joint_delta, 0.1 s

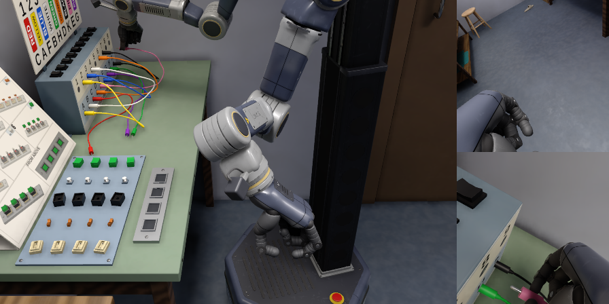R joints 49 36 -23 65 -12 -82 82, 481 -568 909, 24 8 -97, -26 -96 -14, 2, tips 18 34 106, 18 56 109, 6 46 62, -10 43 56, -22 42 51. L joints 10 25 43 94 -55 -106 98, 260 537 956, 13 20 -97, 95 -29 7, 10, tips 18 -29 106, 18 -65 107, 6 -43 74, -10 -40 66, -22 -39 59. Torso joints 692. Base. Camera 445 1000 1531, -17 -79 -58, -97 23 -4

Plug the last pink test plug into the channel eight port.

R495507501490499499508499t500508496i502492495m500500500r500500500l501500500 L500500500499500500500501t500500500i500500500m500500500r500500500l500500499 B500500500
